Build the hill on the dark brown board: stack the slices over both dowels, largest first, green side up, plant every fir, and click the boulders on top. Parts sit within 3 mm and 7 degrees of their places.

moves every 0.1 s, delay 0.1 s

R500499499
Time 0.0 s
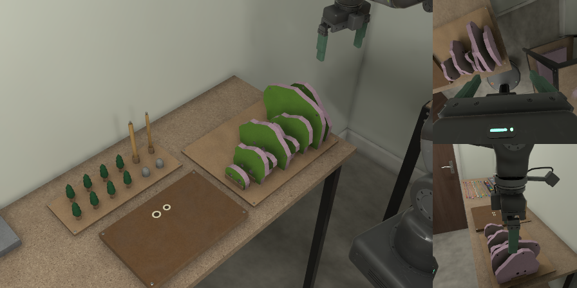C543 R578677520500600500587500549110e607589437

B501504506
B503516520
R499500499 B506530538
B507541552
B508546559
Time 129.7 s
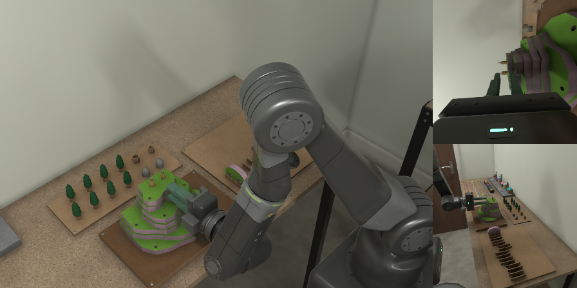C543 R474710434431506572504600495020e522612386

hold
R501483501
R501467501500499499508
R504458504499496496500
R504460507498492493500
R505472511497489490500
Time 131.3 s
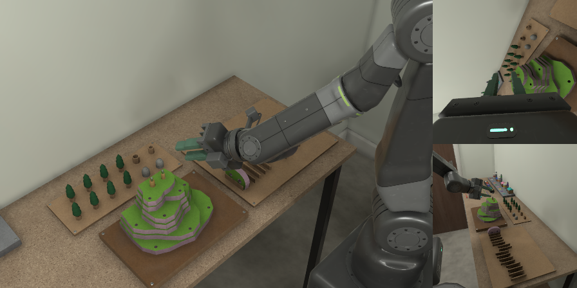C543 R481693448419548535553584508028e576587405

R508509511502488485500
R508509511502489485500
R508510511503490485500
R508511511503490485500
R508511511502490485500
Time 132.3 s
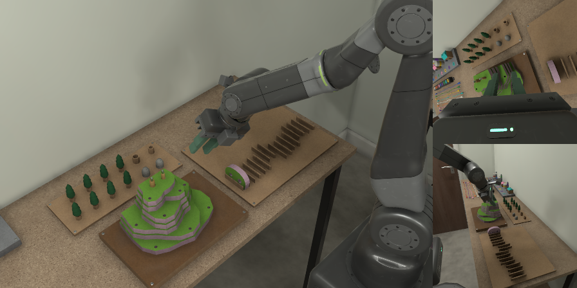C543 R489704459449585511580543542028e571588412

R509512509501490485500
R509512509500490484500
R508512508500490484500
R509512508500490484500
R509512508499491484500
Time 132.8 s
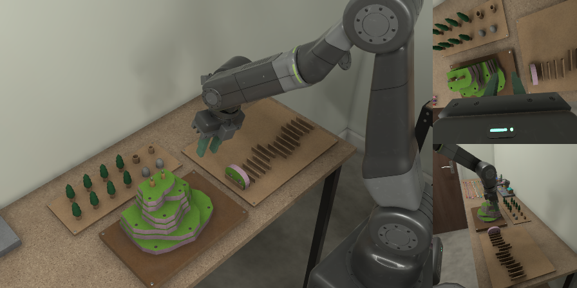C543 R494710464474597504580519557028e561592417

R508511507499492486500
R506509505499494489500
R505506503500496492500
R504503502500497494500
R502501501500498497500
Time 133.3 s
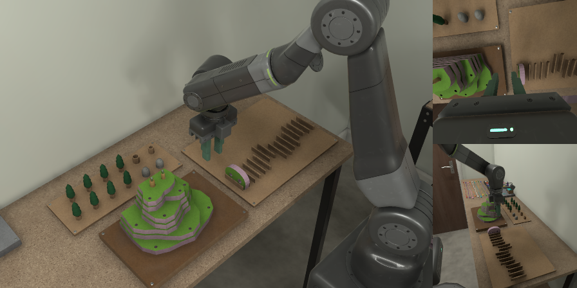C543 R497716468497600500574502567028e552596422

hold
hold
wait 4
R502500499
hold
R501499499
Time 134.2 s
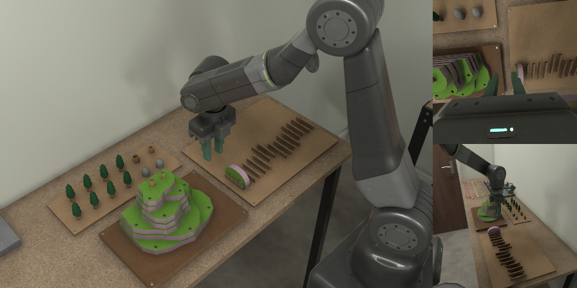C543 R498716468500600500573500569028e550596423

hold
R502500500
R511506501
R522512501
R529517501
R531519502
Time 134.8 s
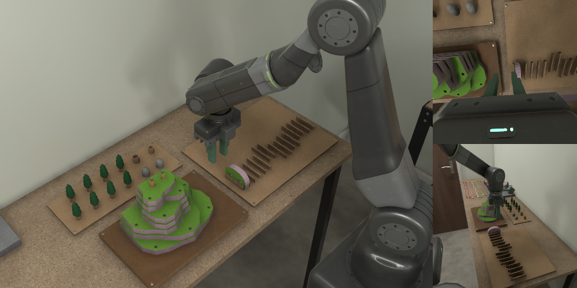C543 R502719468500600500573500569028e551596423

R525521501
R517522501
R508520500
R503516500
R501509499
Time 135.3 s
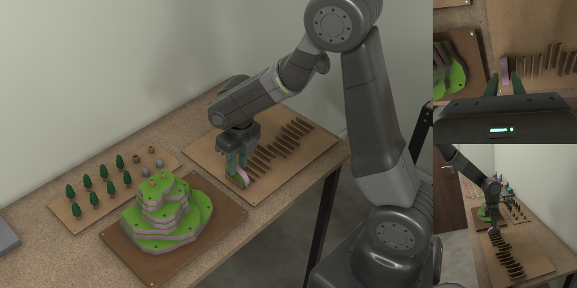C543 R513730469500600500573500569028e550598427

hold
hold
R501499500500500500496
hold
hold
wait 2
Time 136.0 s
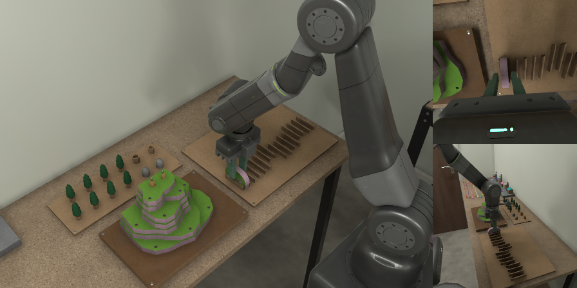C543 R513733469500600500573500569028e548599428

R500499499500500500496
hold
R501499500500500500496
R501500500
R501500500500500500496
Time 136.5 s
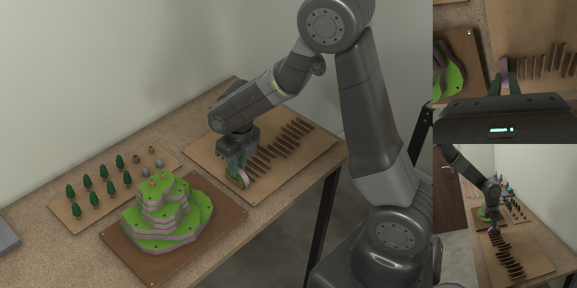C543 R513733469500600500573500569016e548599428

hold
R501499499500500500497
R501499499500500500497
R501500500500500500497
R500500500
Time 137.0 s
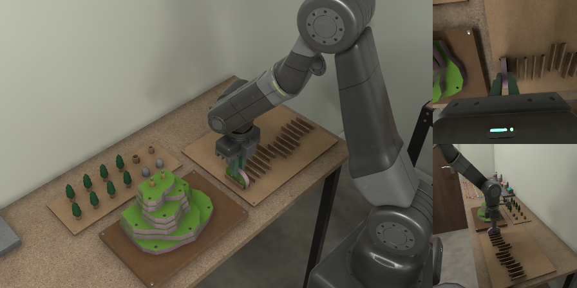C543 R513733469500600500573500569012e548599428

R500499500500500500497
R501499499
hold
hold
hold
R501483500
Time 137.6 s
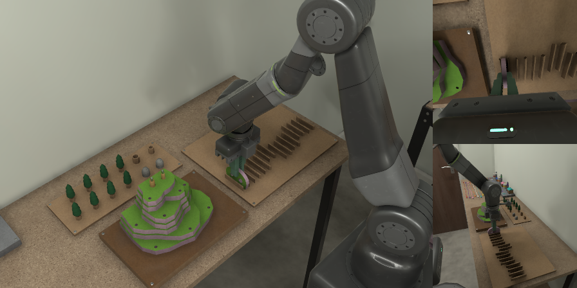C543 R513733469500600500573500569009e548599428

R500468499500500502500
R496463497502503507500
R491468494503507512500
R488476493503509515500
R487483493502510516500
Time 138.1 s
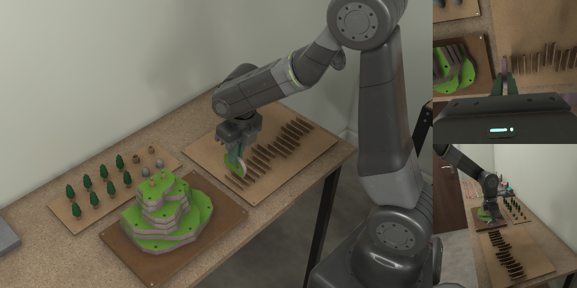C543 R511719468491600503576505565009e560593421

R487486493502510516500
R487487492502510517500
R487487492502510517500
R487487492501510516500
R486487492501510516500
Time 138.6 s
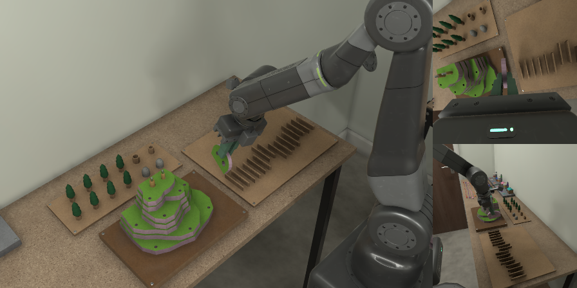C543 R503711464463592511582527551009e570589414

R487487492500510517500
R487487491500510517500
R486487491500510516500
R486487491499510516500
R486487491498510516500
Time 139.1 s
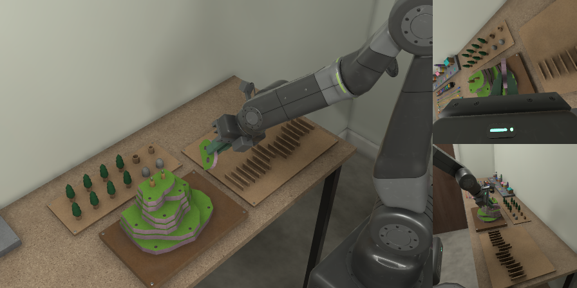C543 R496704459440577521578551536009e576587409

R486488490498510516500
R485488490498510517500
R485489489498510516500
R485489489498510516500
R485490489498511516500
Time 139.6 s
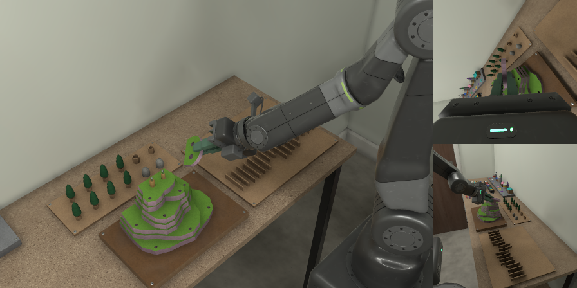C543 R488698455425558532565574520009e576587407

R485491489498511516500
R485492489498510516500
R485493489498510516500
R485494489498511516500
R486495489499511516500
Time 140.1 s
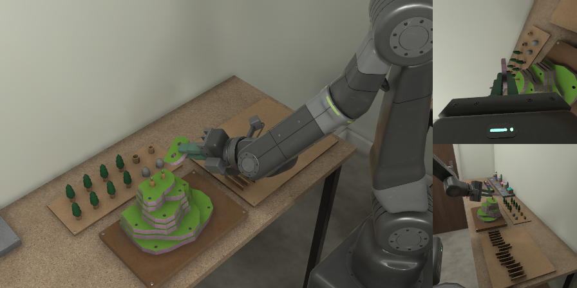C543 R480694449419536546543590506009e566589405

R486497489500511516500
R486497490500512515500
R487498490501512515500
R489501491501511515500
R491511492502510514500
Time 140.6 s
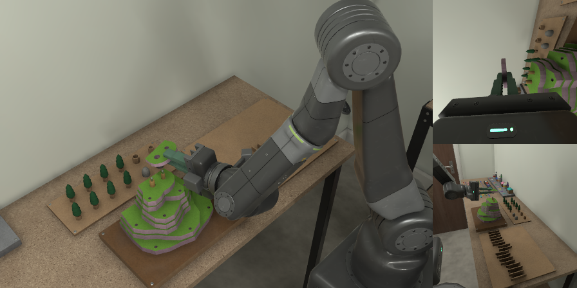C543 R472692443424513564516599499009e547596399

R493519494502508511500
R496523496501504506500
R500520500
R502512501
hold
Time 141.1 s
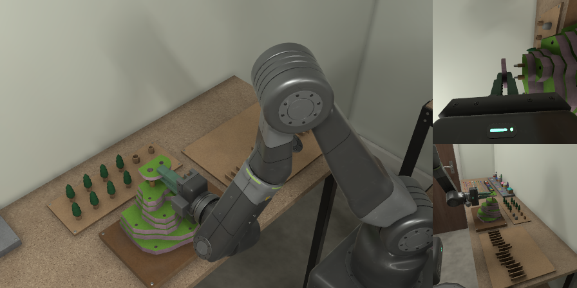C543 R468701440431500572500600500009e526609392

hold
hold
R500502501499501500500
R500504501499501499500
R500504501499500498500
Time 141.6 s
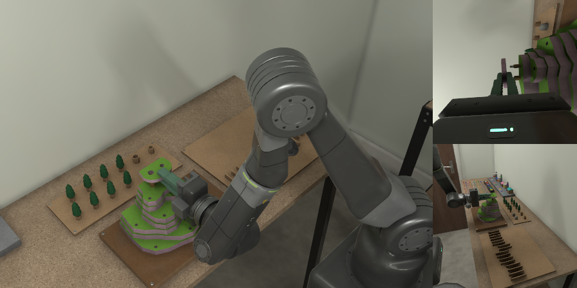C543 R468703440431501573500600499009e525610392

R501503500498500498500
R501502500497500498500
R501502500498500498500
R501501501499500499500
hold
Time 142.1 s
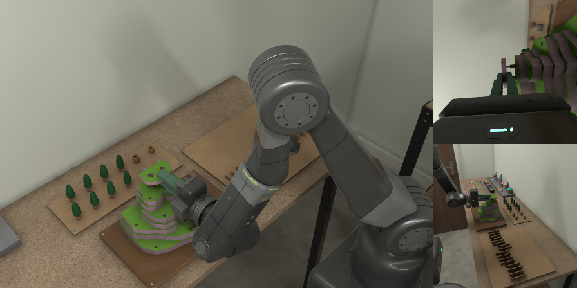C543 R468705440431506573504600496009e525609392

hold
hold
hold
hold
hold
hold
R501499501500500500511
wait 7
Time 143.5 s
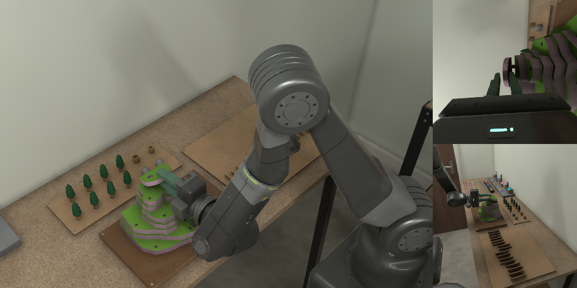C543 R468705441431506572504600496020e526609392

R502500499
R504501498
R506502496
R508502494
R510501491
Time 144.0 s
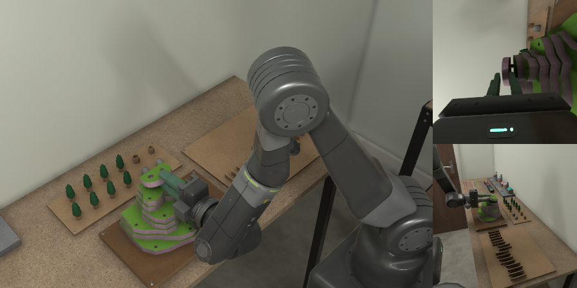C543 R469706439431506572504600496020e525609391

R511500490
R509499491
R505499496
hold
hold
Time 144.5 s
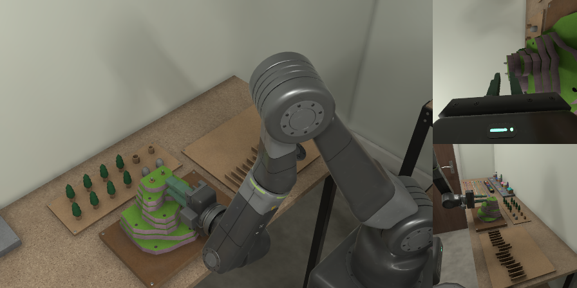C543 R473706435431506572504600496020e526609388

R501484501499500500500
R500468500499498499510
R500464501497494496500
R497471501495489494500
R496481500494486492500
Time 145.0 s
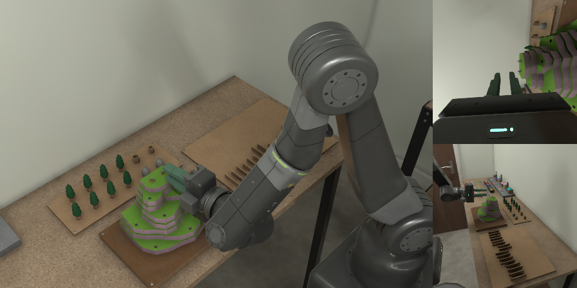C543 R472694435427511568508599493020e540600392

R496490500494485490500
R496495500495484490500
R496496500496484490500
R497497500497485489500
R497497500498485489500
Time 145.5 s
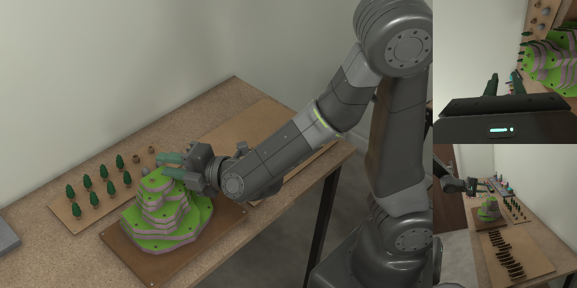C543 R470690435415530544529595489030e562590401

R497498500499485488500
R498499500500485488500
R498499500501485488500
R498500501502486487500
R498500501502486487500
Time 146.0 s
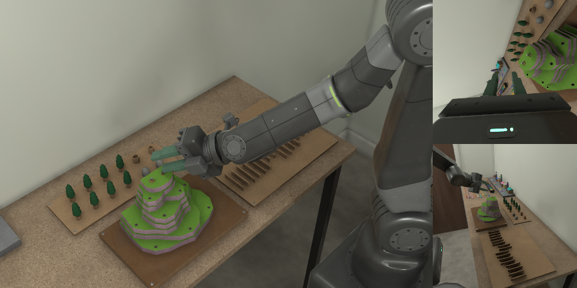C543 R468689435415550520551586500030e573588404

R499501500502486487500
R500502501503487486500
R500503501504488486500
R500503501504488486500
R500502501503488486500
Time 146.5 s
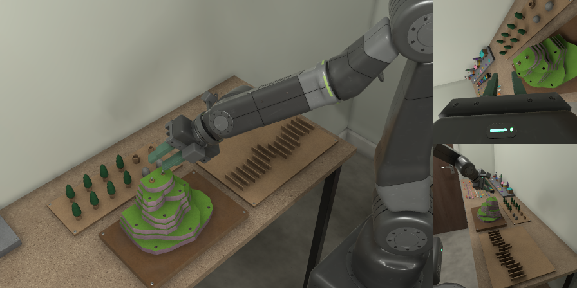C543 R468690436428569504568570519030e574588406

R501502502503488486500
R501503502504488486500
R501504501504488486500
R501503501504489485500
R502503502505489485500
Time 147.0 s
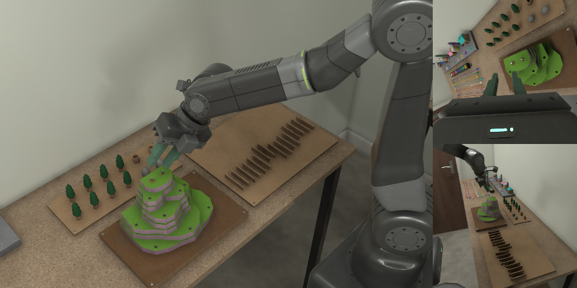C543 R468692437449586495578549540030e568589407

R502503502505489485500
R503504502504490485500
R503504503504490485500
R503504503504490485500
R502504503504491484500
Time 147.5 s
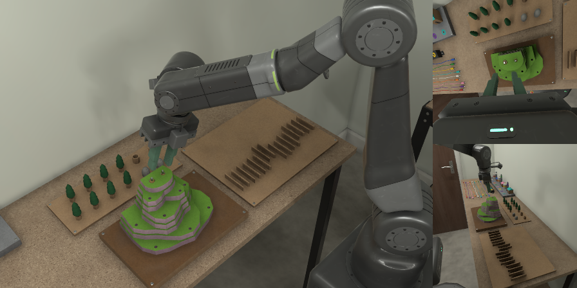C543 R469694438476597495578522558030e558591409

R502503503504493486500
R502502502504494488500
R503501501503495491500
R502501501502497494500
R502500501
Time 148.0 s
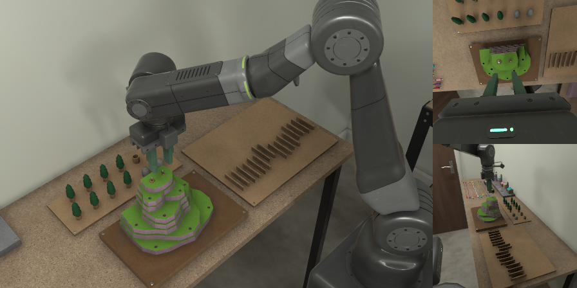C543 R469696439499600500573501568030e548595410

hold
hold
hold
R491503502501504501500
R480507504502509501500
R470511506503513501500
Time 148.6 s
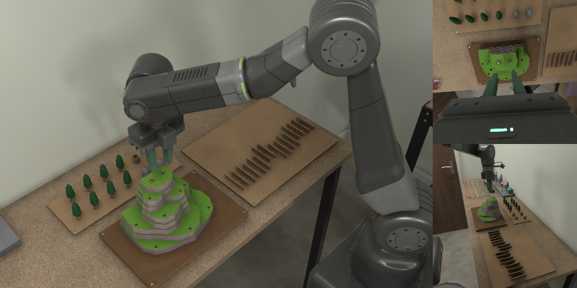C543 R468696440500600501575500567030e546596410

R466511507504515502500
R465512507505516503500
R465512507505517503500
R464515507504517502500
R464517508504516502500
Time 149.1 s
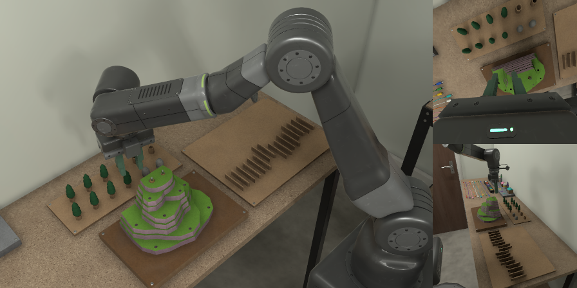C543 R450703443498600509590498544030e530605411

R464521507505516503500
R465524507505516503500
R468524506504515502500
R472523506504513502500
R482521504503509502500
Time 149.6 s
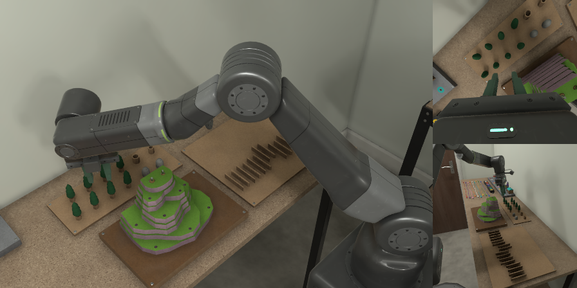C543 R430715447499599517599498515030e512621412

R491518502501505502500
R497509501
hold
hold
R502499500
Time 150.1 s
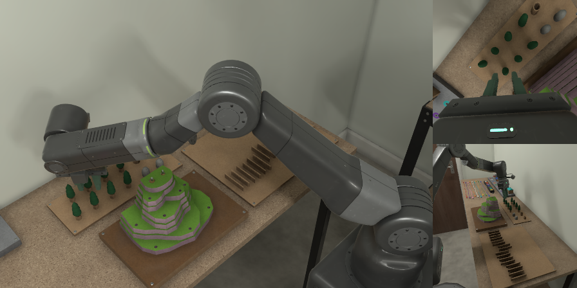C543 R424722448499598519600500506030e506628412

R502501500
R502507501501500500500
R502515501
R502519501
R501518500
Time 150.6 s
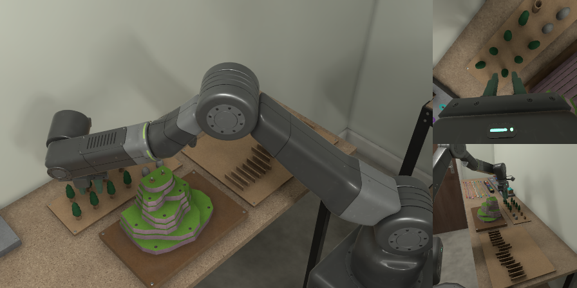C543 R425727449499598520600500506030e505629412

R502515500
R502512500
R502506500
hold
hold
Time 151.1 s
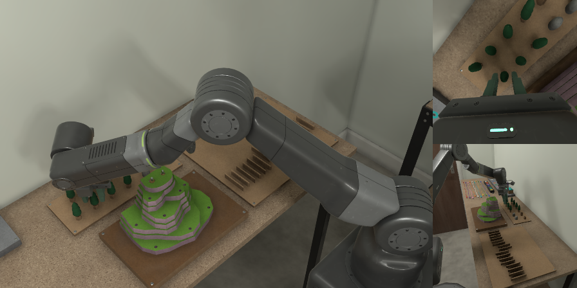C543 R425734449499598520600500506030e503632412

R501499500500500500497
hold
R501499500
R501499500500500500497
hold
R501499500500500500497
hold
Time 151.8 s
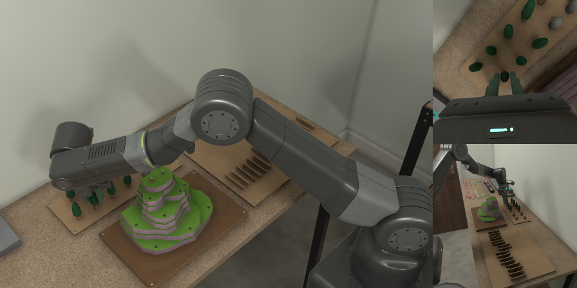C543 R425734449499598520600500506024e503633412

R502499500500500500497
hold
R502499500500500500497
hold
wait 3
R502484499
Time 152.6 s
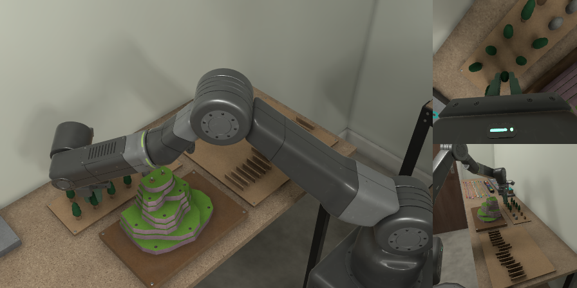C543 R425734449499598520600500506018e503633412

R503468498500501500500
R510457493500506500500
R518457486500512500497
R524459481500515500500
R527462478500517500500
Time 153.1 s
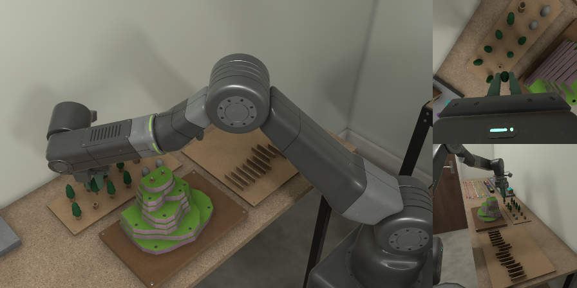C543 R430716445501598520600500494018e509624410

R528464478500518500500
R528467477500519500500
R528476477500519500500
R528488478500518500500
R528501478499518500500
